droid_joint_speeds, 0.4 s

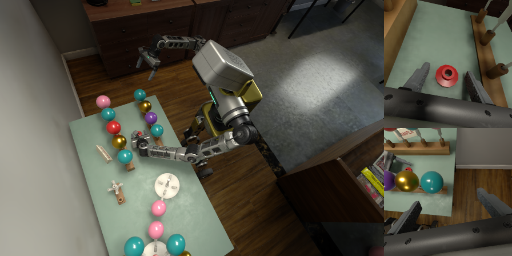R joints -37 57 47 126 78 -76 -11, 350 -407 259, 51 20 -84, 38 -93 1, 110. L joints 38 -6 -42 38 77 -54 -85, 477 -121 18, 1 -79 -61, -100 -1 0, 70. Torso joints 480. Base. Camera 508 417 1207, -29 -36 -89, -92 35 16

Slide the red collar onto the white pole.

[0.00, 0.00, 0.00, 0.00, 0.00, 0.00, 0.00, 0.00, 0.00, 0.00, 0.00, 0.00, 0.00, 0.01, 0.01, 0.37, 0.000, 0.000, 0.000, 0.000]
